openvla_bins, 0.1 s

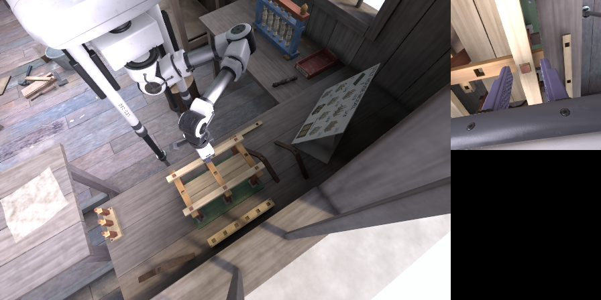R -78 21 791, 7 43 90, -52 -75 40, 38. Base. Camera 956, -6 -43 -90

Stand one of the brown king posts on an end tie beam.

117 132 120 128 132 137 95 128 128 128
